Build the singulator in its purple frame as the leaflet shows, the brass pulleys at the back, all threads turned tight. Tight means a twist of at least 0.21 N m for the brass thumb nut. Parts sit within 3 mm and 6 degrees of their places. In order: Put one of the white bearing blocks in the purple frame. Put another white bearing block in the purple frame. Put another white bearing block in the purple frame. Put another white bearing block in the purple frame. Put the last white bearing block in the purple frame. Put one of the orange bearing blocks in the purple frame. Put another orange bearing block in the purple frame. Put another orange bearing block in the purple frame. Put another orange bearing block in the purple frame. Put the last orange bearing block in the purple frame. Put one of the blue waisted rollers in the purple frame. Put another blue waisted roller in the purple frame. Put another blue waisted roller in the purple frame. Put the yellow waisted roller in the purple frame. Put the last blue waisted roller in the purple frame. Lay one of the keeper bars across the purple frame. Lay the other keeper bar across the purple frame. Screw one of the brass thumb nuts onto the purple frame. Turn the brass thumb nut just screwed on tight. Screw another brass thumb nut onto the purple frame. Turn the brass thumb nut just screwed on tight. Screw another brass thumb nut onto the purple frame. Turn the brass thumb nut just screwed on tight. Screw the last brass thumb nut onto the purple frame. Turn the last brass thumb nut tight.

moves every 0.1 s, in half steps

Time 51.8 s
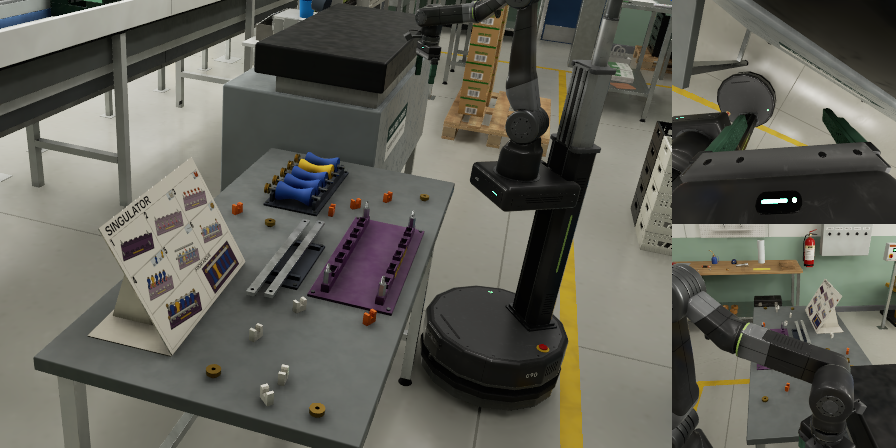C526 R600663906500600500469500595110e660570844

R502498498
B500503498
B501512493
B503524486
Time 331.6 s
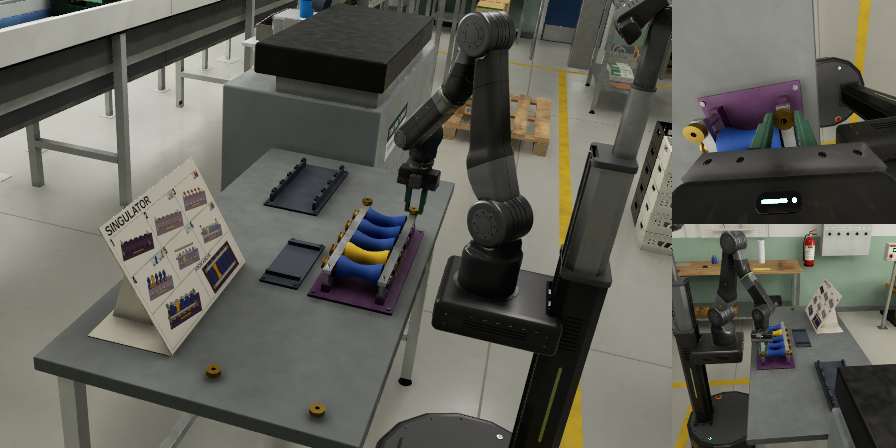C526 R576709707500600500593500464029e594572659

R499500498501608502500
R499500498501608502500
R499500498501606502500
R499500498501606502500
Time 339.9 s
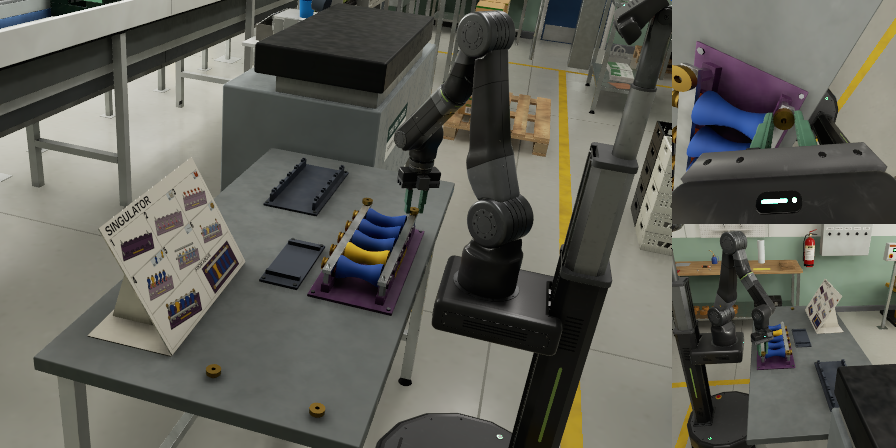C526 R576709707500600500598500521029e594572660

R499500498500546500500
R499500498500552500500
R499500498500552500500
R499500498500552500500
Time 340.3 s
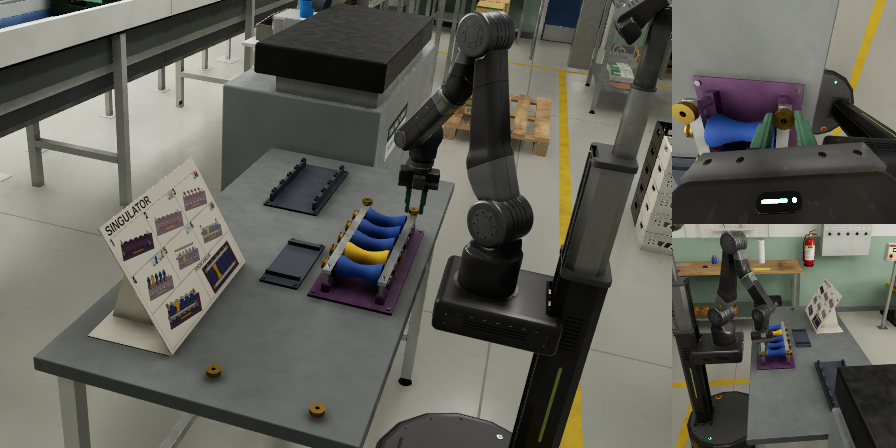C526 R576709707500600500599500484029e594572660

R499500498500552500500
R499500498500540500500
R499500498500488500500
hold
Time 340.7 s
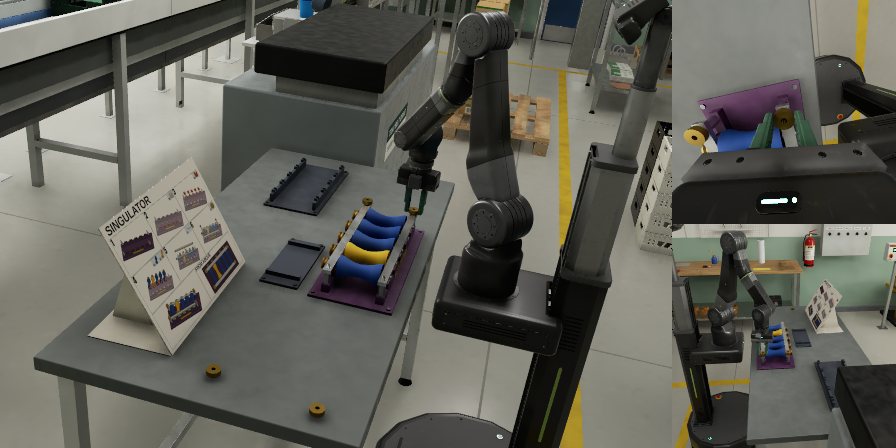C526 R576709706500600500594500466029e594572660

hold
hold
hold
R500500500500522500500
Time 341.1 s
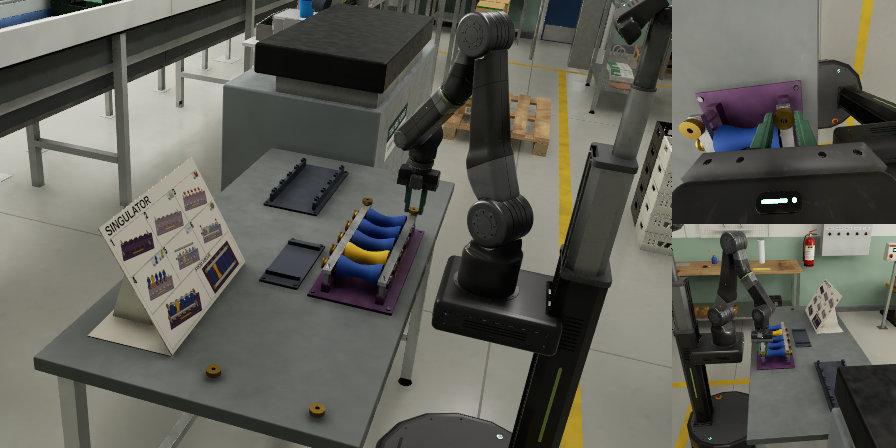C526 R576709706500600500594500467029e594572660

R500500500500544500500
R499498498500552500500
R499498498500550500500
R499498498500532500500
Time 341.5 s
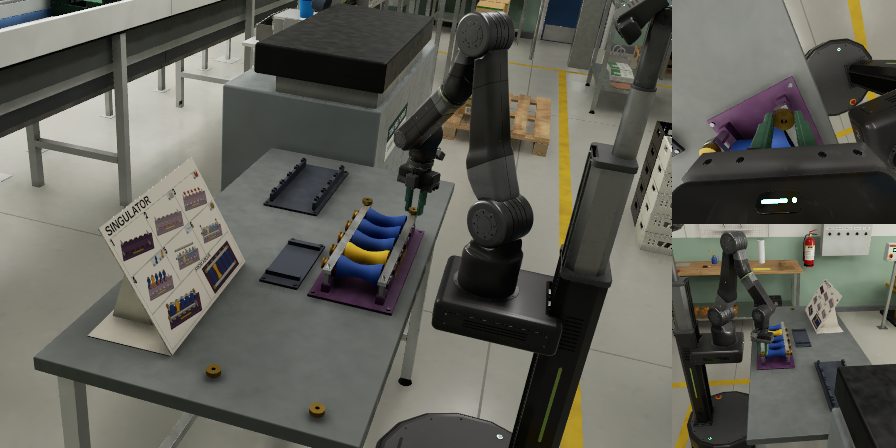C526 R576709707500600500579500438029e594573660

hold
hold
R499498498502502501511
hold
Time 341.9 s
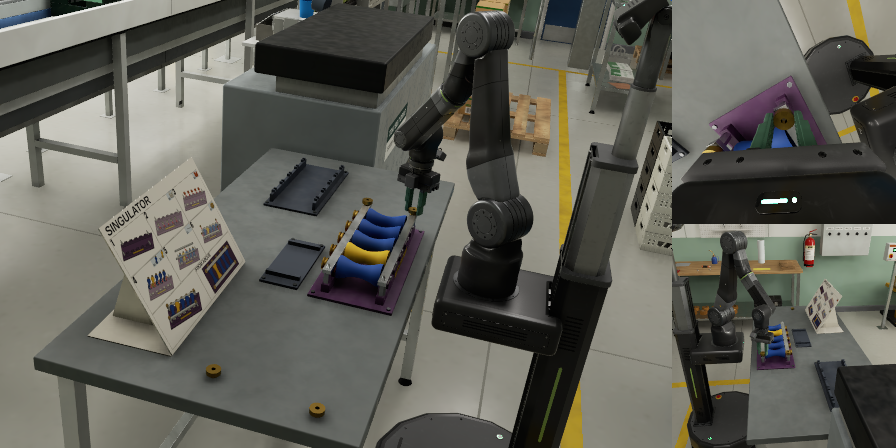C526 R576709707500600500576500435029e594572660

R499498498500502500500
hold
hold
hold
R501496498
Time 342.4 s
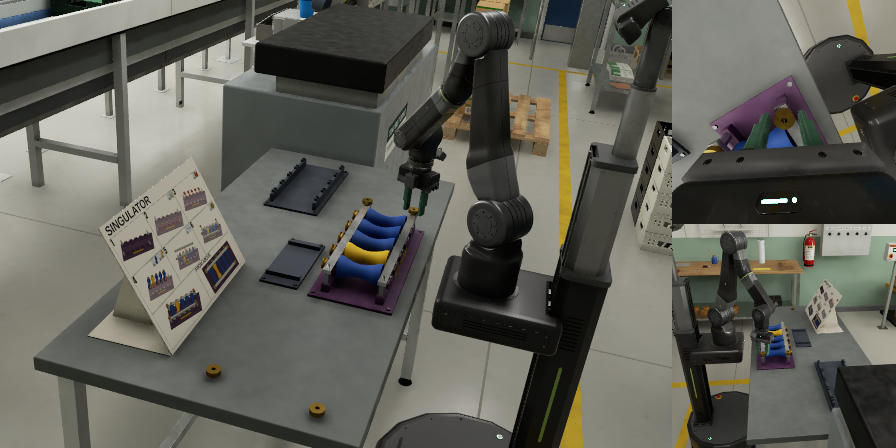C526 R576709707500600500575500434040e594572659

R501480498500498500500
R500460494500494500500
R492450473500484500500
R483452449500472500500
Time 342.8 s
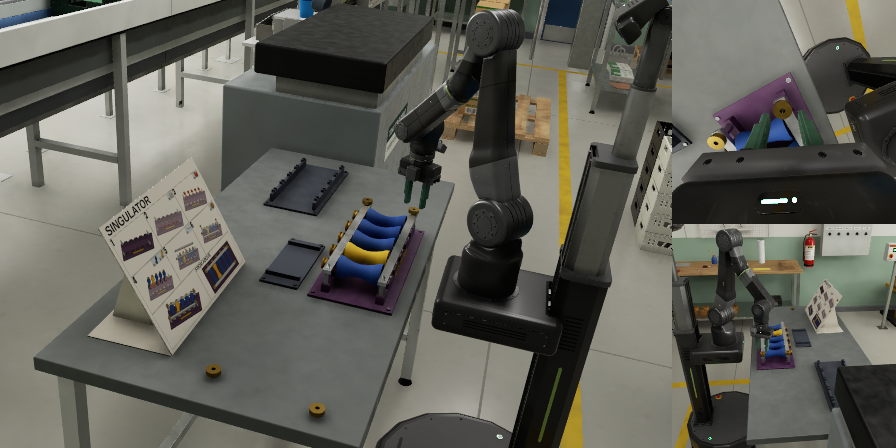C526 R576702704500600500579500439040e599570652

R478470431500466500500
R475490422500464500500
R475500420500464500500
R475500420498464501500
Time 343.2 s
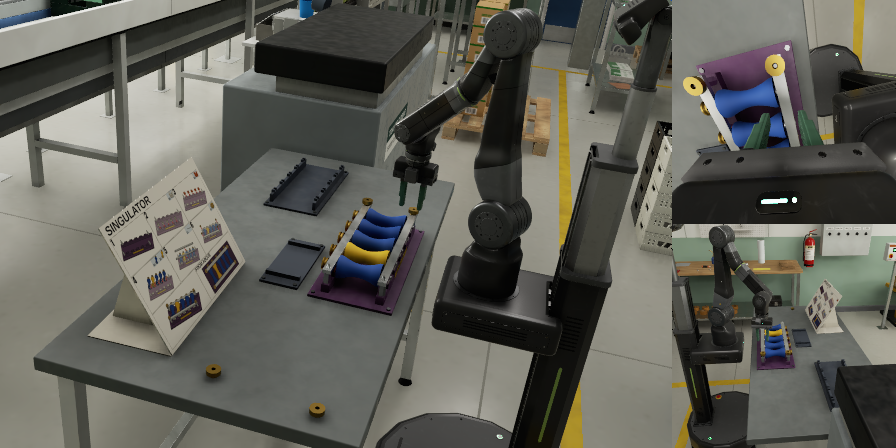C526 R571698690501600501591500459040e605567641

R474500418498462501500
R474500418498462501500
R474500418498464501500
R473502420498464501500
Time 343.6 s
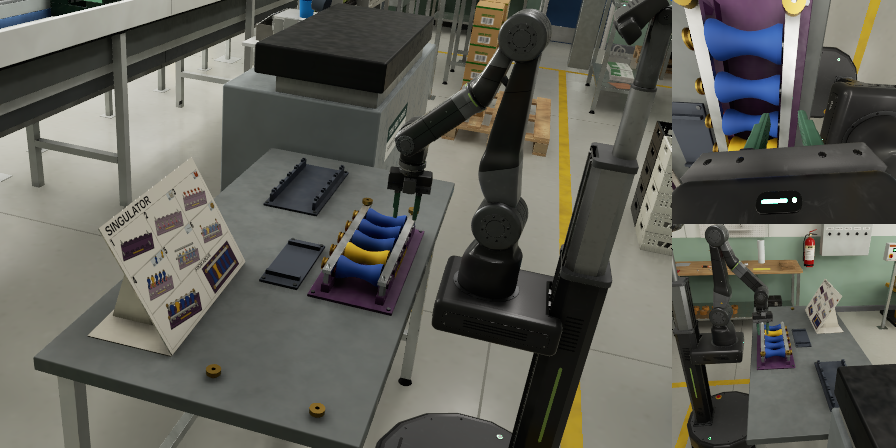C526 R565698670501600501599499490040e610567635

R473502420498464501500
R474500418498464501500
R474500418498462501500
R474500418498462501500
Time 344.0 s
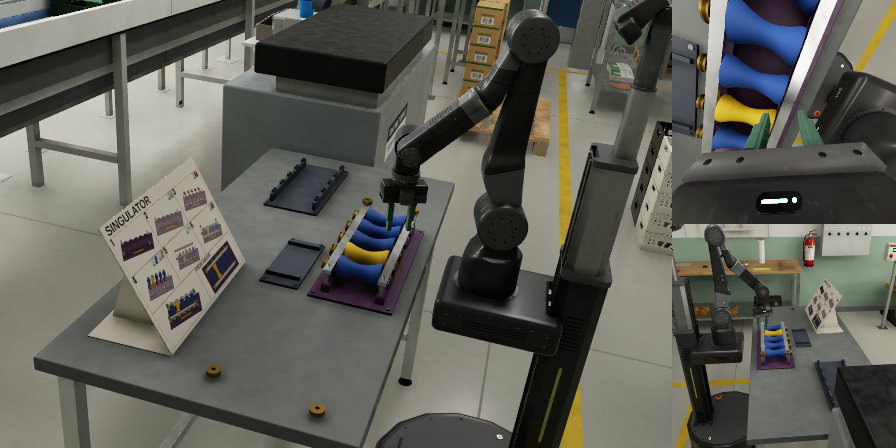C526 R559698652501600501598499518040e612566632

R472500419498464501500
R473500420498464501500
R473500420498464501500
R472500419498464501500
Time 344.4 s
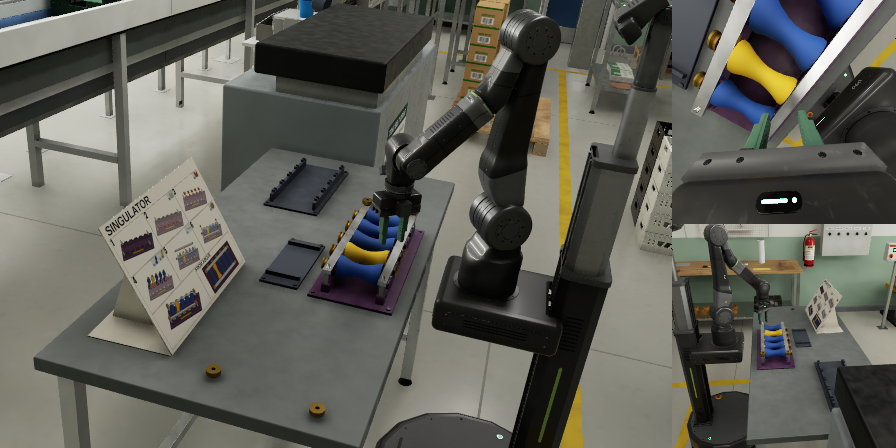C526 R554698636500600501591499542040e610567631

R472502419498462501500
R474502418498462501500
R472500419498464501500
R473500420498464501500
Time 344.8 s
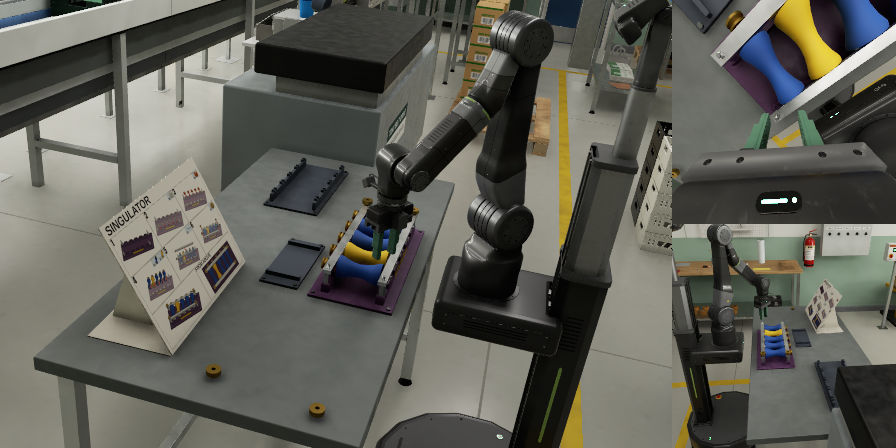C526 R547698616500600501573499568040e605567626

R473500420498462499500
R472500419498462499500
R472502419498464501500
R473502420498464501500
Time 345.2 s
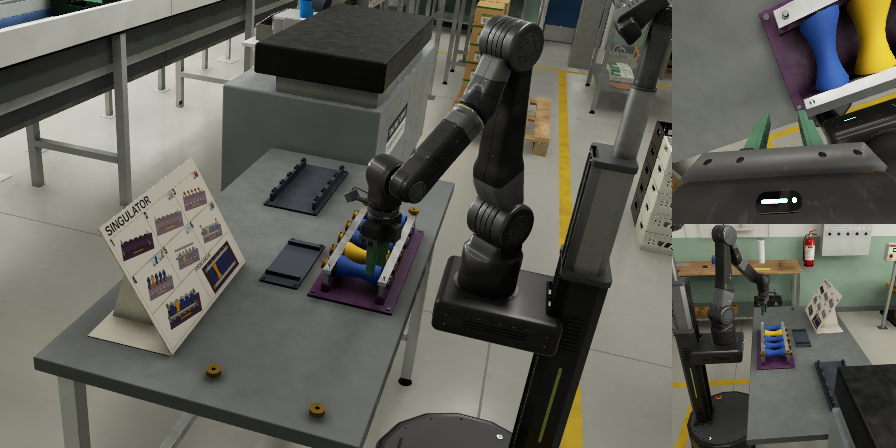C526 R541698598500600501551499586040e598569618

R475500420498464501500
R475500420500464500500
R475500422500464500500
R473500422498464501500
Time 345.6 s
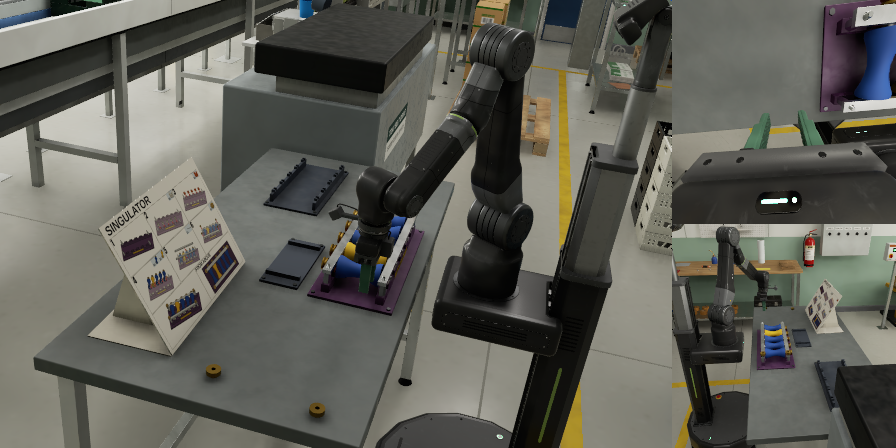C526 R536698580500600501525499597040e592572609

R473498422498464499500
R475498422498464499500
R475500422500462500500
R475500422500462500500
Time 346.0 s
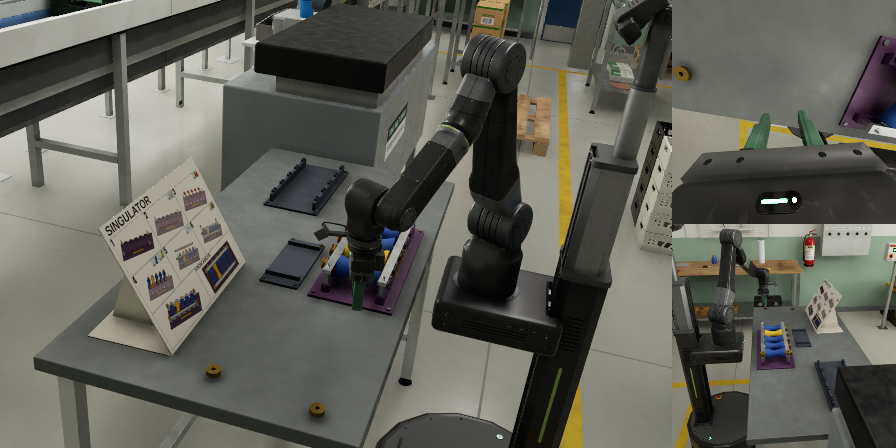C526 R530698562500600501496499600040e586576599

R475500422498464501500
R475498422498464501500
R475498422498464501500
R475500422498464501500
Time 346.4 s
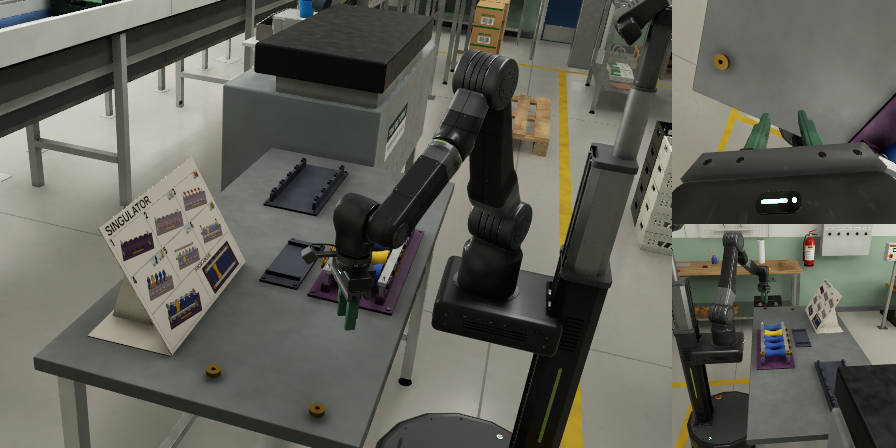C526 R524698544500600501468499595040e581582589

R475500422500464500500
R475500422500464500500
R475500422498464501500
R476504424498464501500
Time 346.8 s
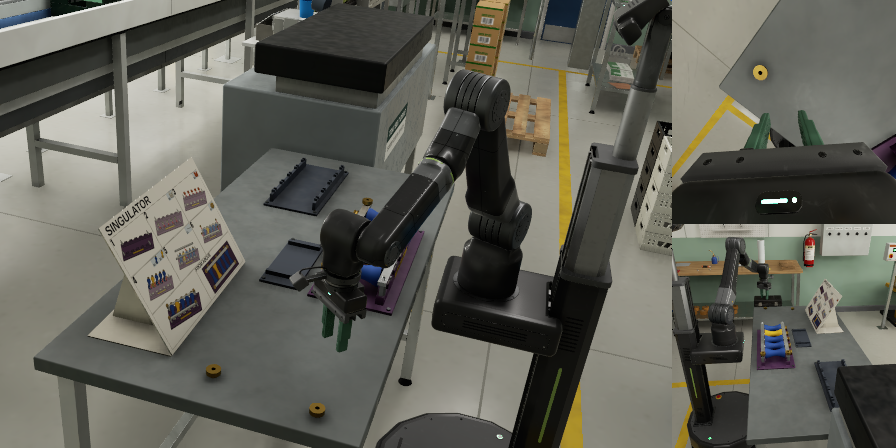C526 R518698526500600501443500582040e577590578

R476516426500464500500
R478530433500464500500
R485550454498464501500
R493566477498466501500
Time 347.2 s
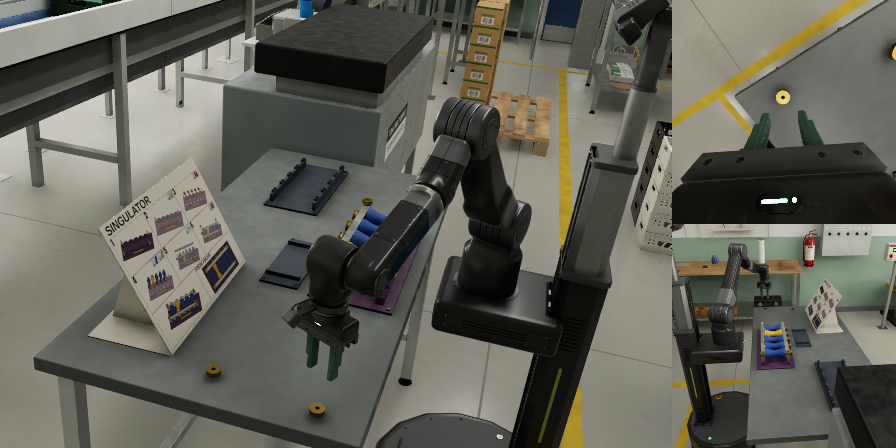C526 R513706512500600501422500563040e572600567

R498564492498474501500
R499548498498484501500
R501524502500492500500
R503506503500498500500
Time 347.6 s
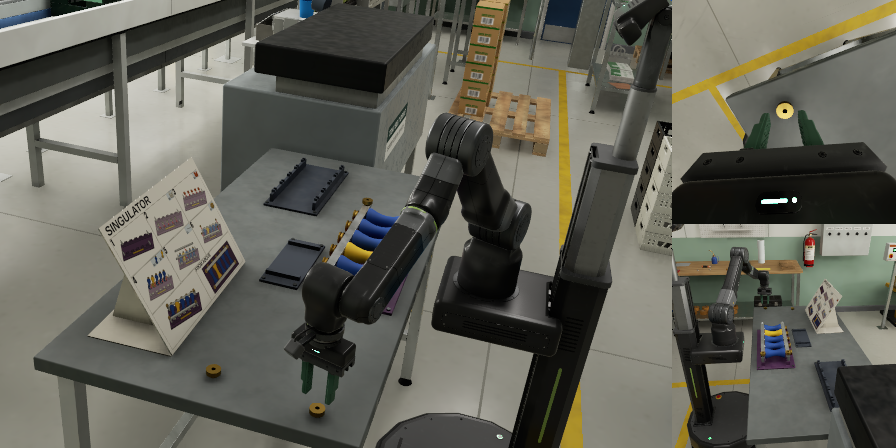C526 R513716510500600501414500551040e569606563

R502498501
hold
hold
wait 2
R501498504
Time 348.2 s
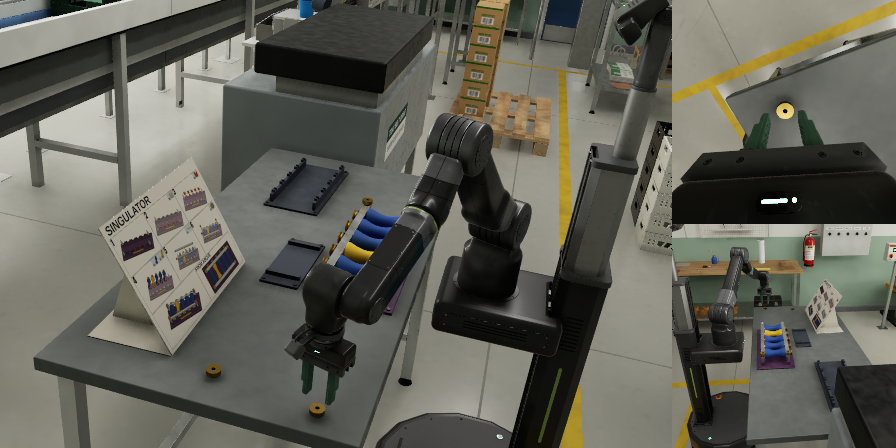C526 R513716510500600500414500552040e569606563

R502498506
hold
hold
hold
R501512504
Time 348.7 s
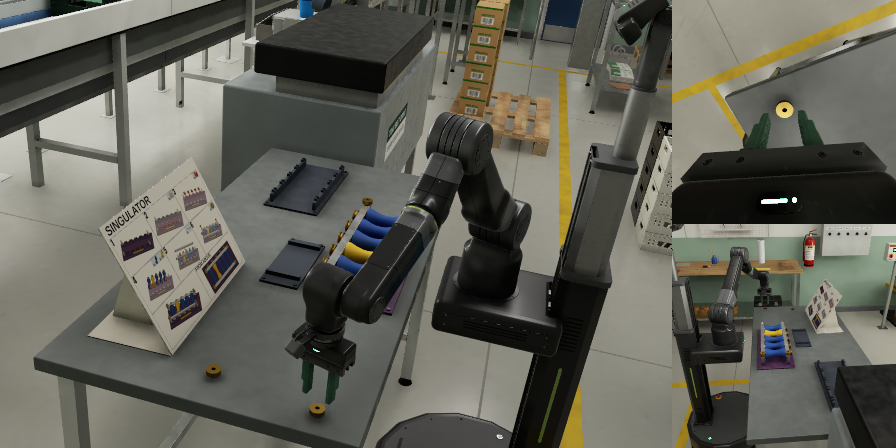C526 R513717511500600500414500552040e569605564

R504524507
R504532507
R501534504
R501530504
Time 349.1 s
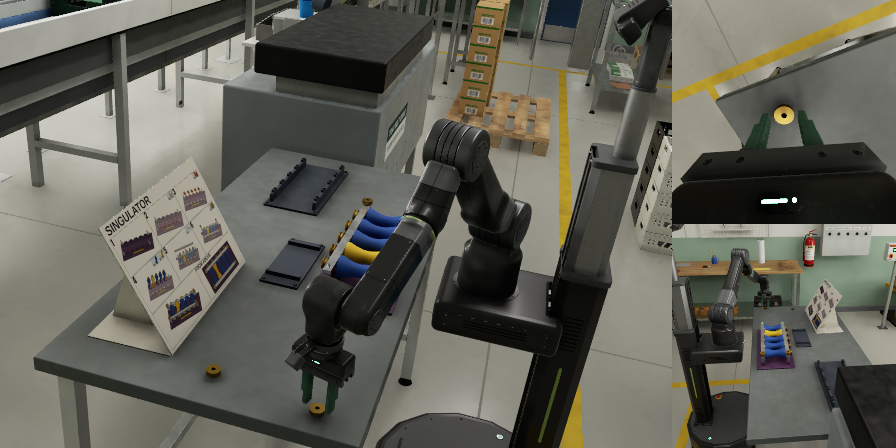C526 R514723512500600500414500552040e568608562

R501522502
hold
hold
R502498501500500500460
hold
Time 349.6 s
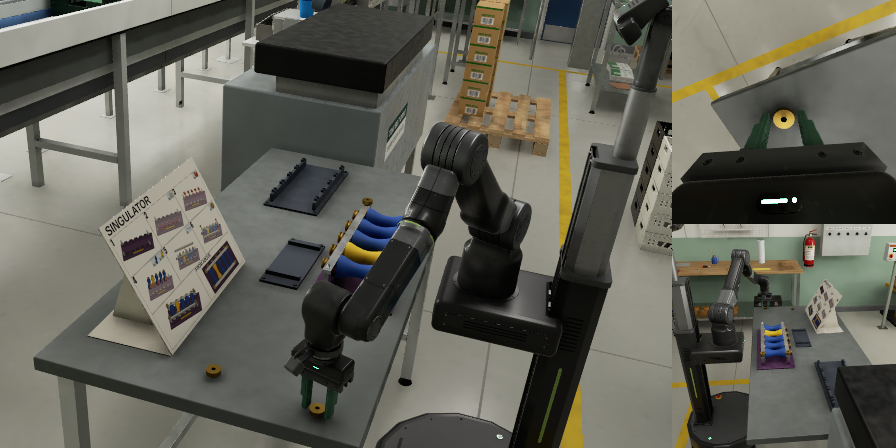C526 R513726512500600500414500552040e567610561

hold
hold
hold
hold
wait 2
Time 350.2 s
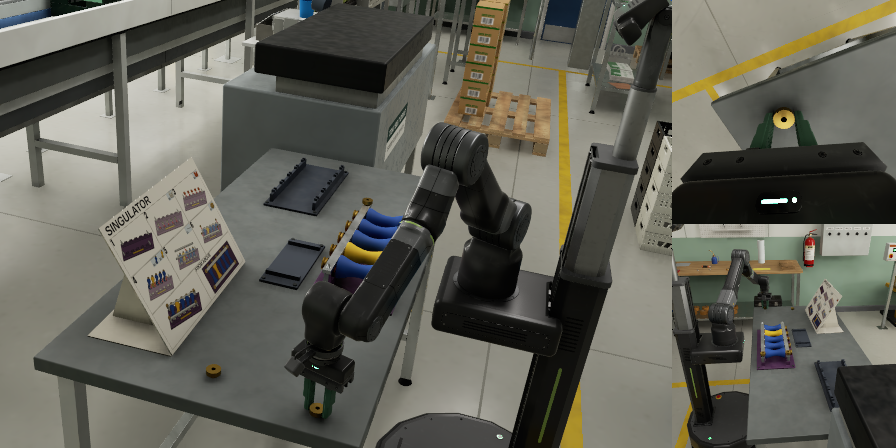C526 R514726512500600500414500552029e567610561

R501478502
R501454502498498501500
R501424502498492501500
R502406506500486500500
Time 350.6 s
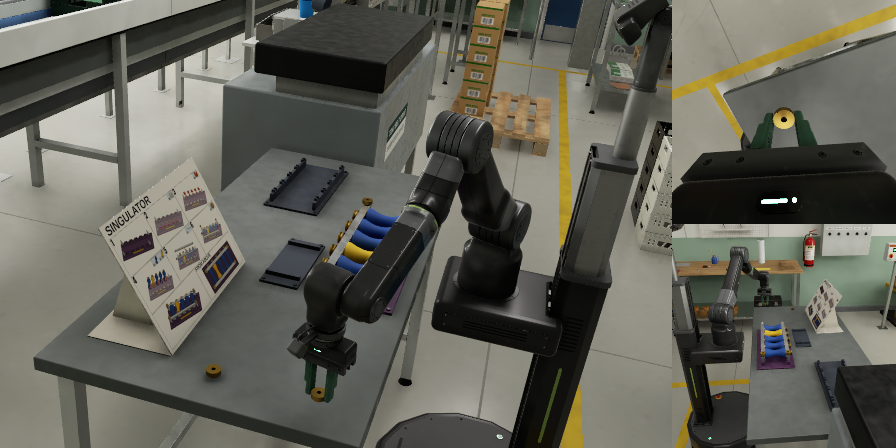C526 R514714512500600500412500548029e569605564

R508400519502480499500
R515408537500478500500
R525432564500478500500
R532460589500478500500
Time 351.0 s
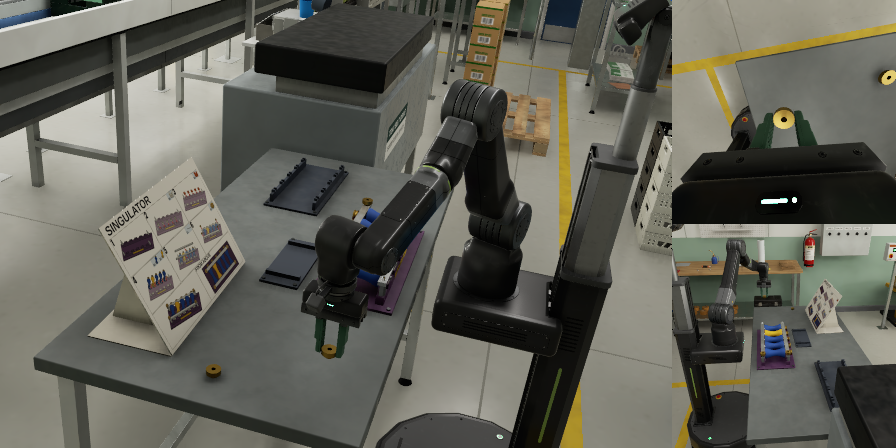C526 R518697522500600500405500532029e576592575

R535482598502478499500
R538492601502476499500
R538498601500476500500
R538498601500478500500
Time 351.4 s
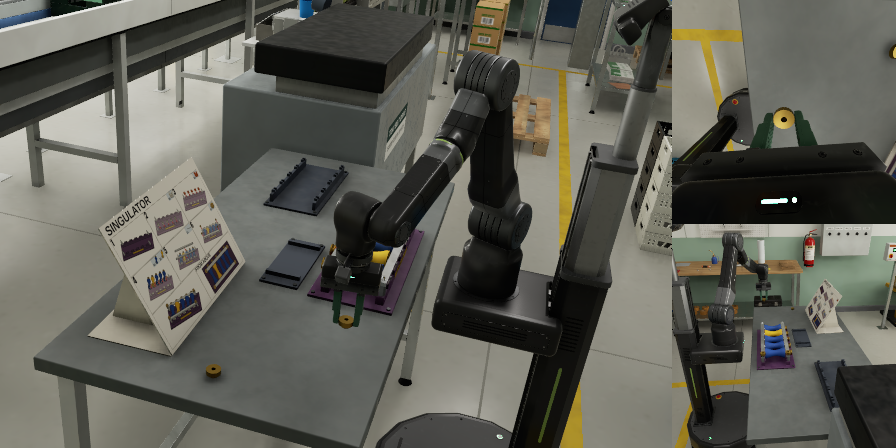C526 R526696545500600499401500515029e582581589

R538498601502478499500
R538500601502478499500
R538500601500478500500
R536498602500478500500
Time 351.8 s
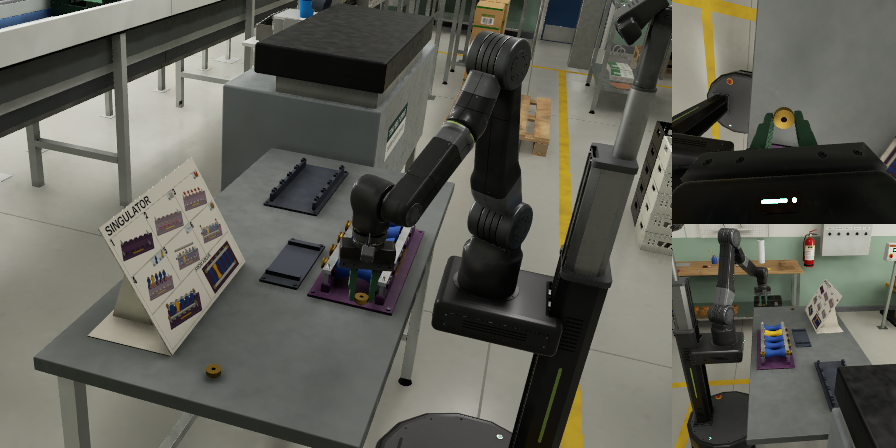C526 R533696564500600500400500500029e589574602

R536498602502478499500
R538498601502476499500
R538498601500476500500
R538498601500478500500
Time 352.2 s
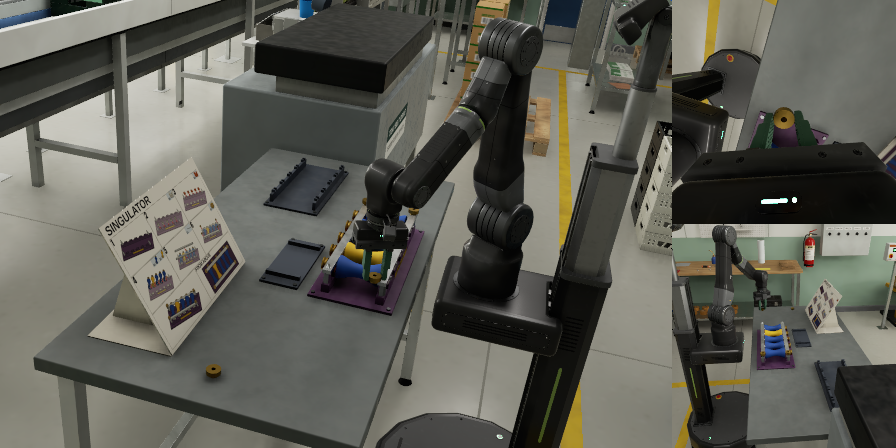C526 R542696590500600499402500480029e597569615

R538500601502478499500
R534500596502480499500
R526498576502484499500
R519498551502490501500
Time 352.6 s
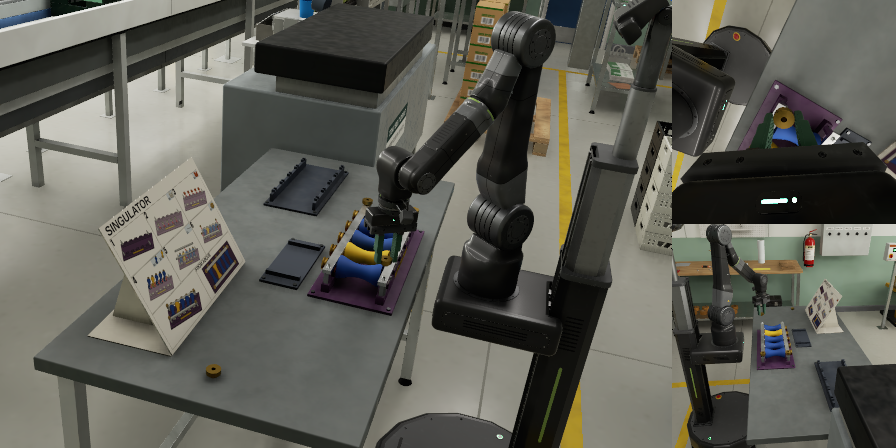C526 R549696608500600500406500466029e606567625

R509500524
R502500508
hold
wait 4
R498500501
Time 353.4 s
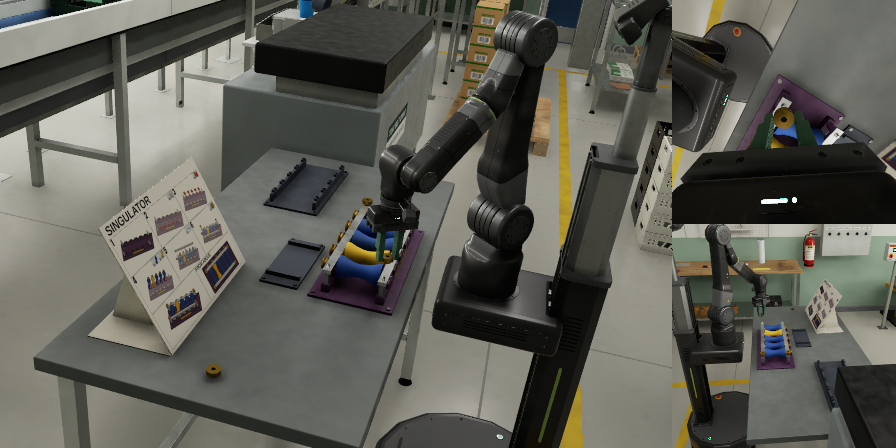C526 R549696610500600501406500466029e607567626

hold
hold
hold
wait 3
R499518504
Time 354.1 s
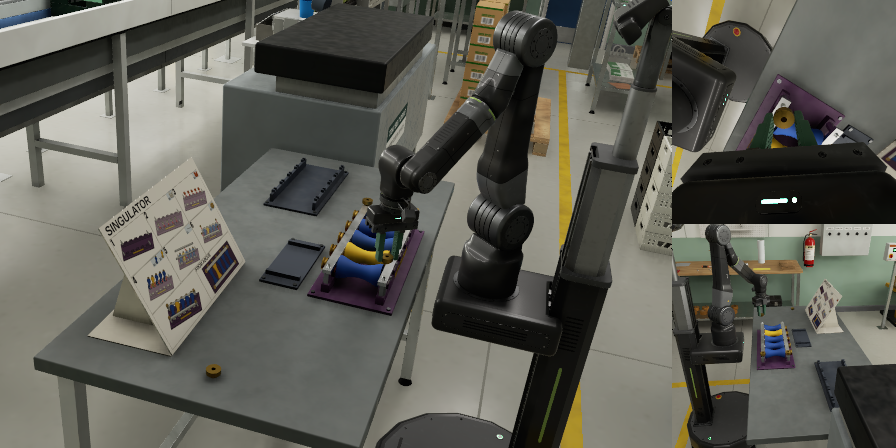C526 R549696610500600501406500466029e607567626

R500538506498498499500
R500546506
R500542506500500500500
R501532504
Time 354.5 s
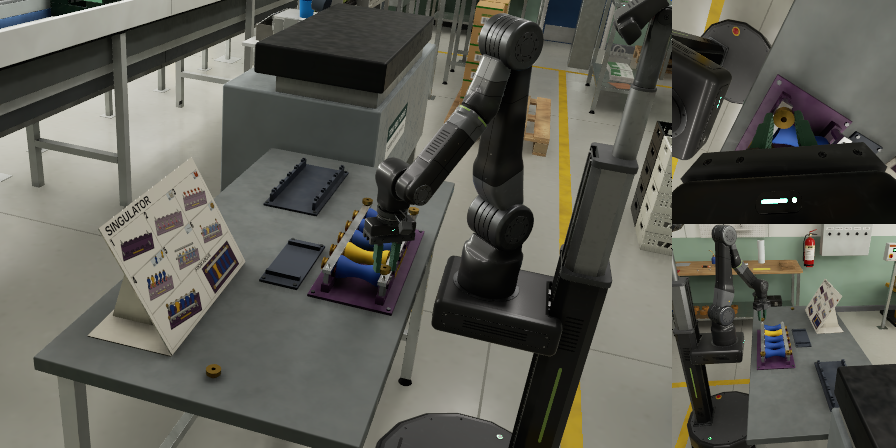C526 R549705611500600500406500465029e598569621

R502520501
R500508500
hold
R500504500
hold
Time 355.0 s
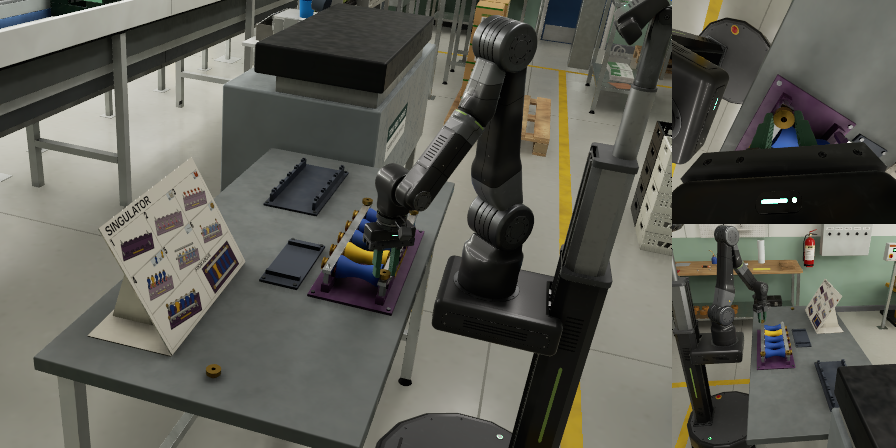C526 R549707612500600500406500465029e595569620

hold
R499502498500544500500
R499502498500586500500
R499502498500600500500
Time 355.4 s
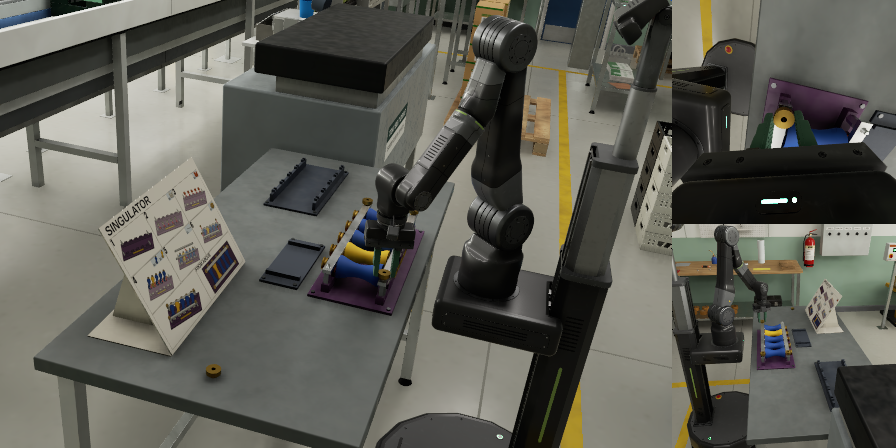C526 R549707612500600500400500506029e595569620

R499502498500602500500
R499502498500602500500
R499502498500602500500
R499502498500604500500
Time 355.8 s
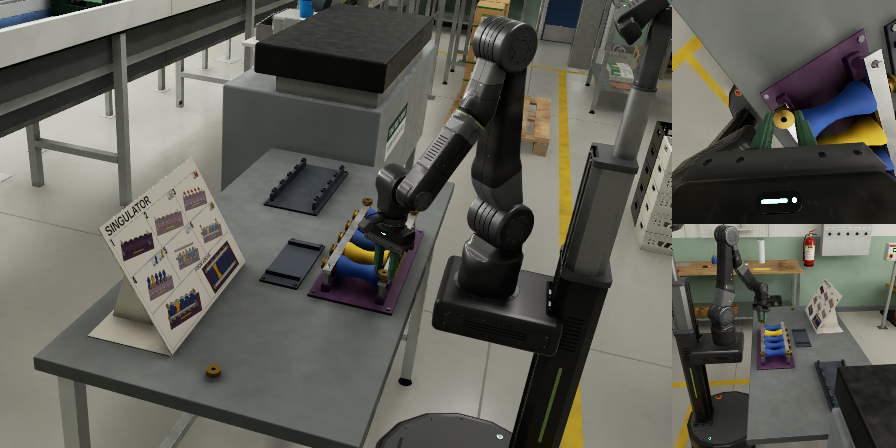C526 R549707611500600500433500574029e595569620

R498502499500604500500
R498502499500602500500
R498502499501602502500
R498502499501602502500
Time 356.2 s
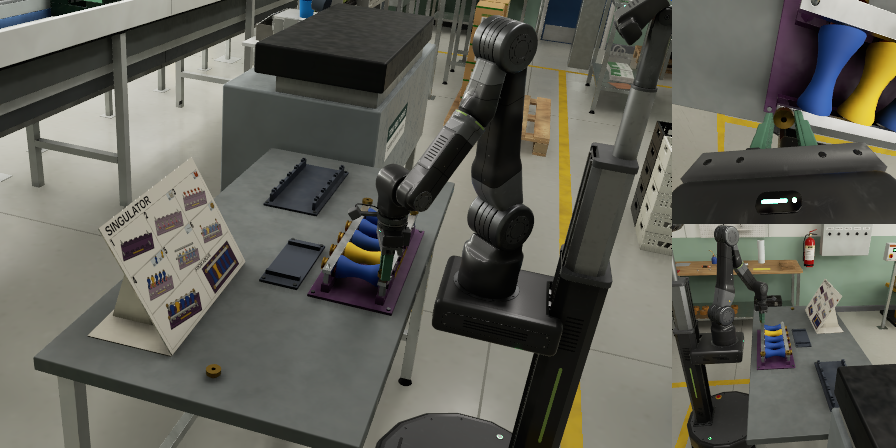C526 R549708611500600500505500600029e595569620

R498502499500602500500
R498502501500604500500
R498502501500604500500
R498502501500602500500
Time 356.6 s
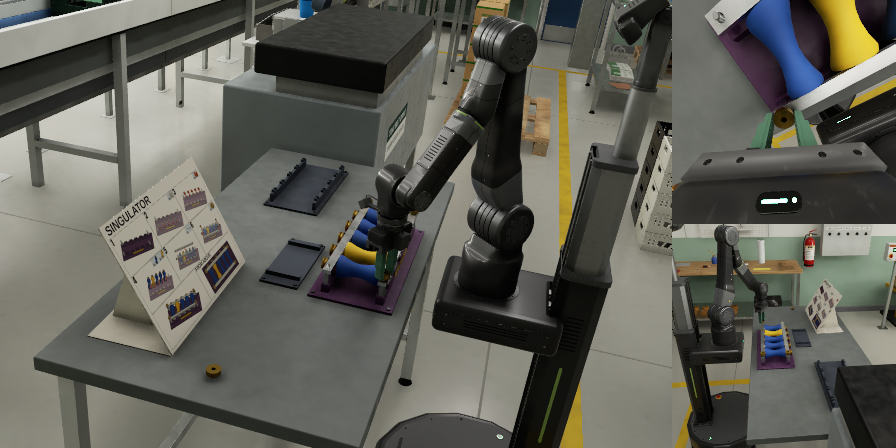C526 R549708611501600500567500574029e595569620

R498502501501602502500
R498502501500602500500
R499502502500602500500
R499502502500602500500
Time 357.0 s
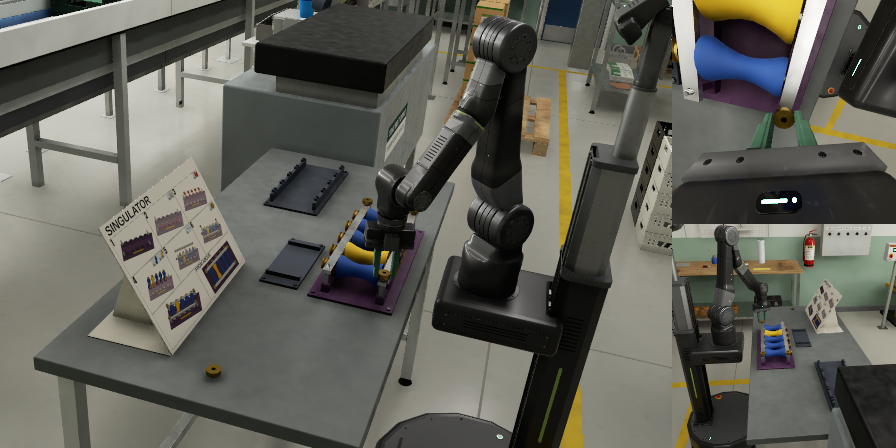C526 R549708611500600500600500506029e595569620

R499502502500602500500
R501502502502604499500
R501502502502596499510
R501502502500560500507
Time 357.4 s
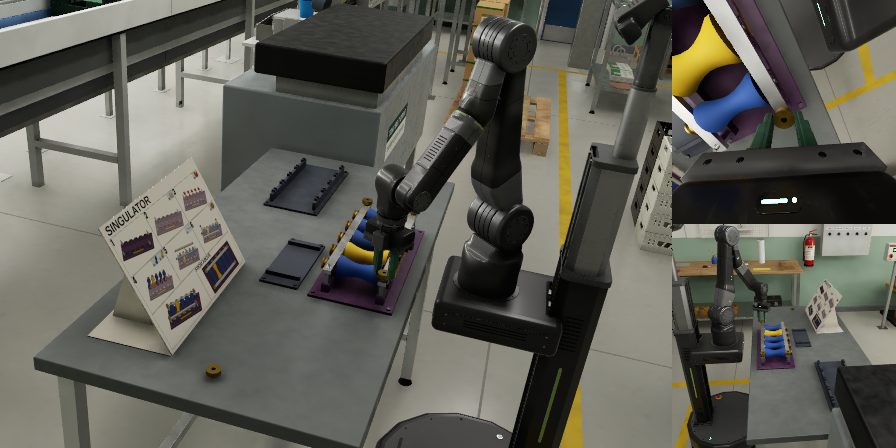C526 R549708611500600500573500432030e595569619

hold
hold
R500498500500492500500
R500498500500454500500
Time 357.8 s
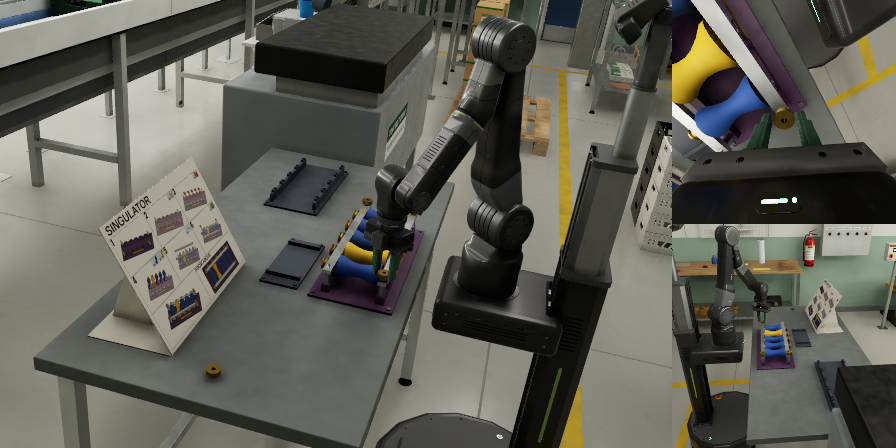C526 R549708611500600500576499435036e595569619

R500500500500414500500
R501500502500398500500
R501498502500394500500
R502498501500392500500
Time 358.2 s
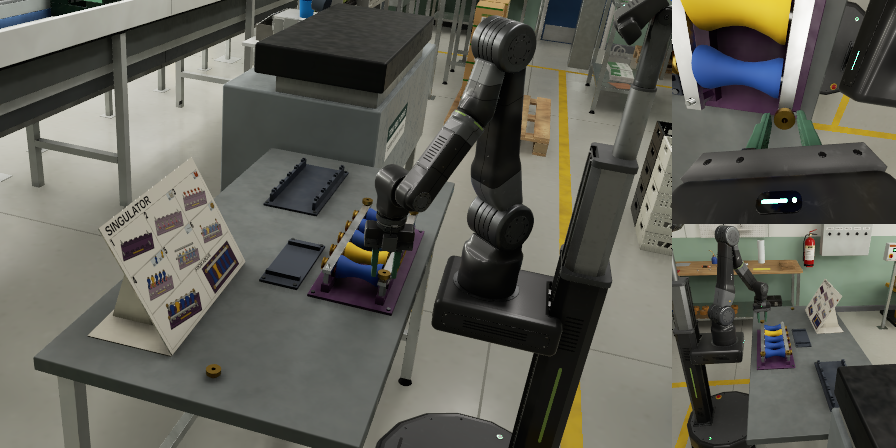C526 R549708611500600500600500507036e595569619

R502500499498394501500
R500500500498394501500
R501500502500394500500
R501500502500394500500
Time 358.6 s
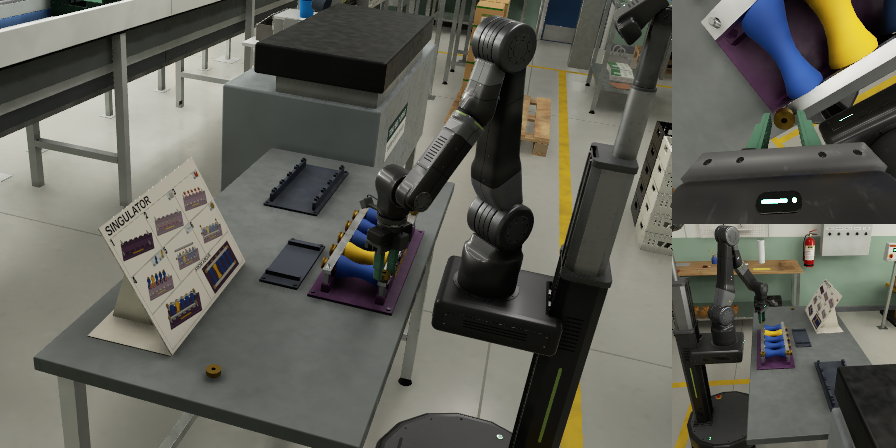C526 R549708611500600500563500578036e595569619

R500500500500392500500
R500500500500392500500
R501500502500394500500
R501500502500394500500
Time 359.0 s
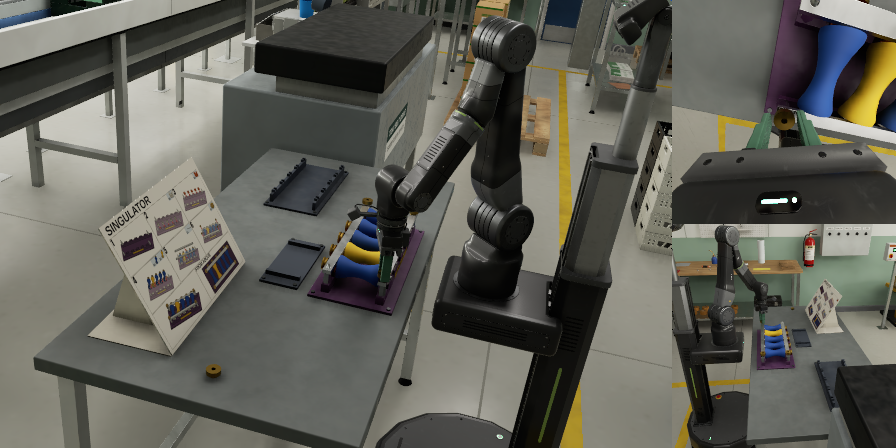C526 R549708611500600500486500599036e595569619

R500498500500394500500
R500498500500394500500
R501500502498392501500
R501500502500392500500
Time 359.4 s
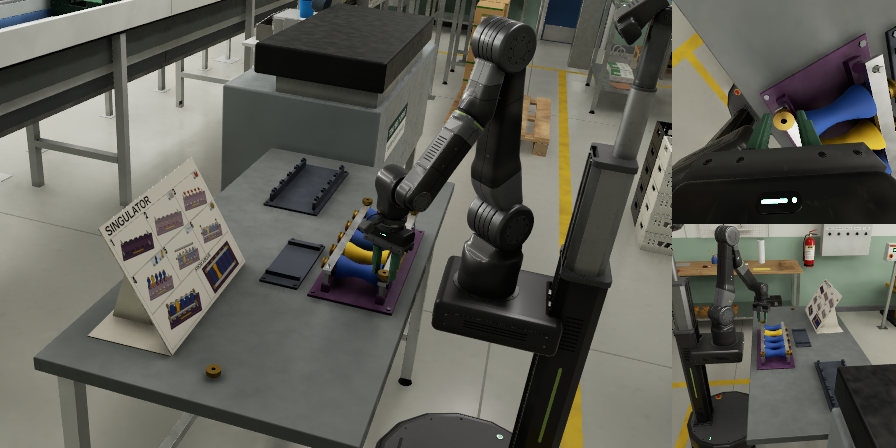C526 R549708611500600500418500557036e595569619

R501500502500394500500
R500500500500394500500
R500500500500394500500
R502500499500394500500
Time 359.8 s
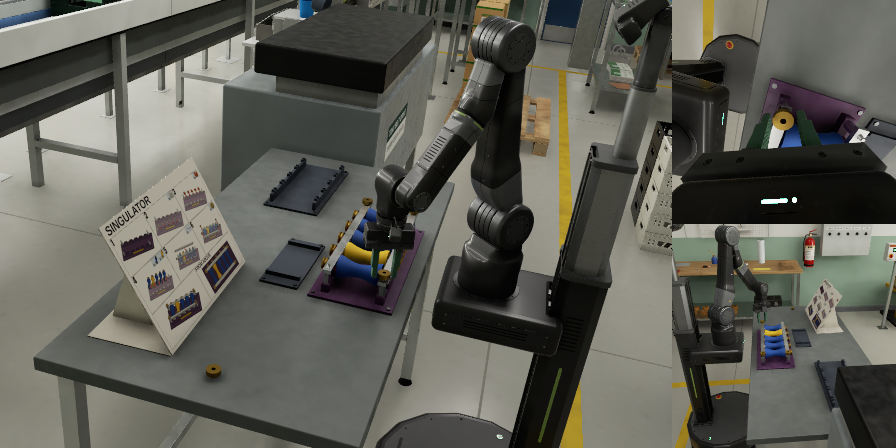C526 R549708611500600500402500478036e595569619

R502500501498394501500
R501498502498392501500
R501498502500392500500
R500500500501394502500
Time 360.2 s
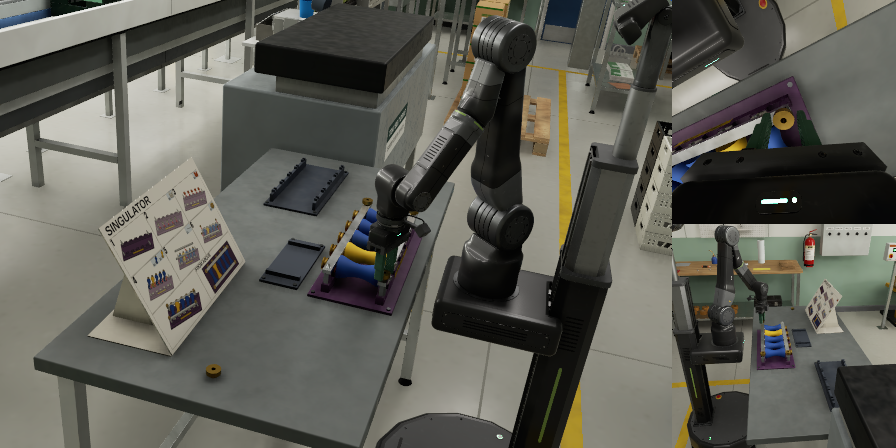C526 R549708611500600500441500419036e595569619

R500500500500394500500
R501500502500394500500
R501500502498400501500
R501500502498438501500
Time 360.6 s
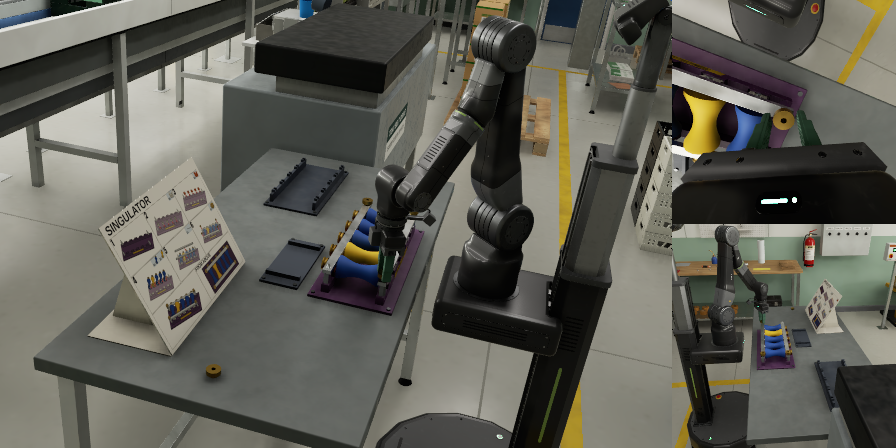C526 R549708611500600500522500403036e595569619

R500498500500480500500
hold
R500500500500500500464
R501500502
hold
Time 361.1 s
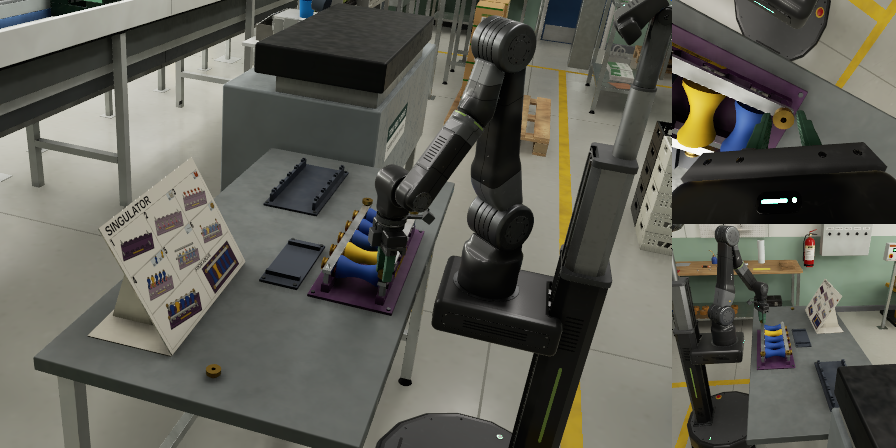C526 R549708611500600500526500403036e595569619

hold
hold
hold
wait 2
R500500500500546500500
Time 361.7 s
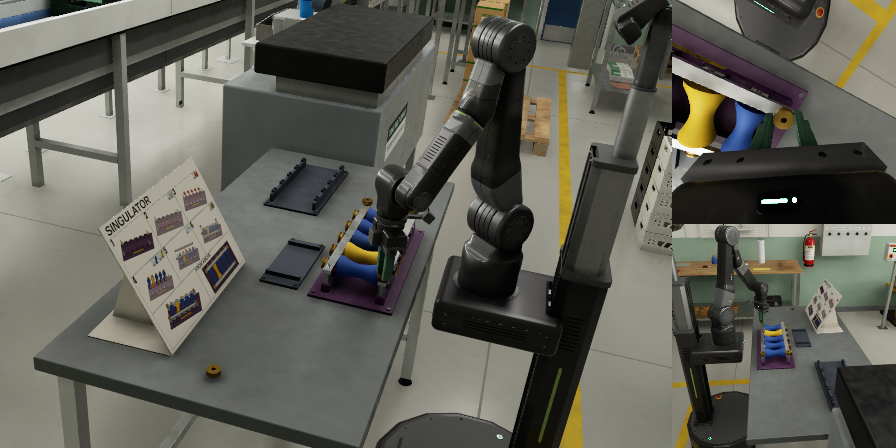C526 R549708611500600500526500403029e595569619

R500500500500592500500
R500500500500606500500
R502500499500606500500
R502500499500606500500
